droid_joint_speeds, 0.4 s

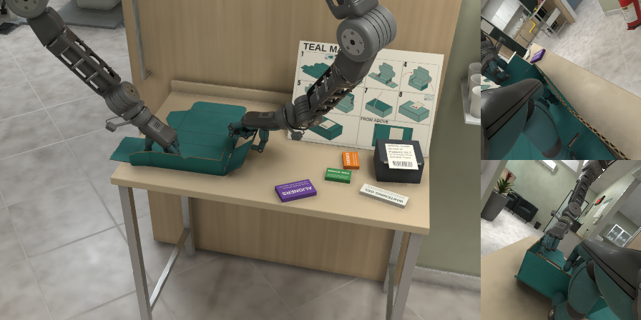R joints -9 39 -60 75 125 -43 -140, 81 -107 867, -8 44 -90, -16 88 44, 25, tips 16 19 106, 16 75 107, 6 43 74, -10 40 66. L joints -32 29 -50 80 74 -6 -115, 1 103 814, 22 0 -98, 2 100 0, 67, tips 16 9 123, 15 -103 124, 6 -44 74, -10 -40 66. Torso joints 688. Base. Camera -1166 -656 1807, 74 33 -59, 40 -92 -1

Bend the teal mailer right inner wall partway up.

[0.45, 0.25, -0.81, 0.71, -0.95, 0.95, 1.35, 0.74, 0.000, 0.000, 0.000, 0.000, 0.000, 0.000, 0.000, 0.000, 0.000, 0.000, 0.000, 0.000, 0.01, 0.00, -0.01, -0.01, 0.01, 0.01, -0.01, 0.45, 0.000, 0.000, 0.000, 0.002, 0.005, 0.002, 0.000, 0.000, 0.000, 0.000, 0.000, 0.000, 0.001, 0.000, 0.000, 0.000]
